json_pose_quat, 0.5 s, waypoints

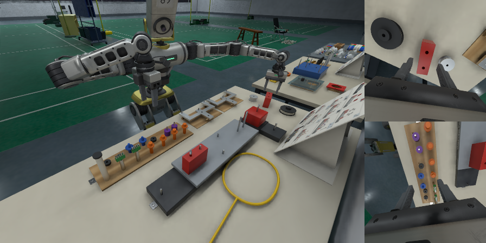R 329 -270 244, 0 0 -100, 100 9 0, 60. L 496 522 106, 0 -1 -100, -95 -32 0, 60. Base. Camera 846 -560 559, -60 54 -58, 67 75 1
{"right": {"position": [0.329, -0.270, 0.244], "rotation": [0.002, 0.674, 0.738, 0.001], "gripper": 0.060}, "left": {"position": [0.496, 0.522, 0.106], "rotation": [0.003, 0.813, -0.582, 0.001], "gripper": 0.060}, "base": [0.000, 0.000, 0.000]}

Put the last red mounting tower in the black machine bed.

{"left": {"position": [0.496, 0.524, 0.052], "rotation": [-0.004, 0.818, -0.576, 0.001]}}
